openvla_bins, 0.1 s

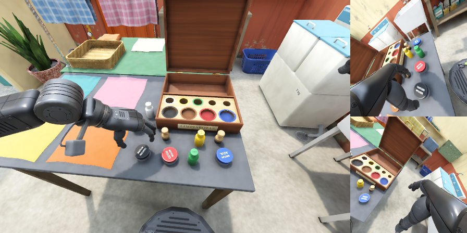R 308 -43 202, 1 64 76, 9 -76 64, 96, tips 15 -12 123, 23 106 124, 6 106 125, -10 40 67, -21 39 60. L -120 78 433, 1 64 77, -94 27 -22, 72, tips 15 -3 124, 24 -90 126, 6 -91 125, -10 -40 66, -21 -39 60. Base. Head 5 42. Camera 1281, -1 -64 -76

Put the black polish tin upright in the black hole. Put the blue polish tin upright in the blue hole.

128 128 128 128 128 128 255 128 128 128 128 128 128 128 128 128 128 128 128 128 128 128 128 131 130 128 129 129 191 128 128 128 128 128 128 128 128 128 128 128 128 128 128 128 128 128 128 128 128
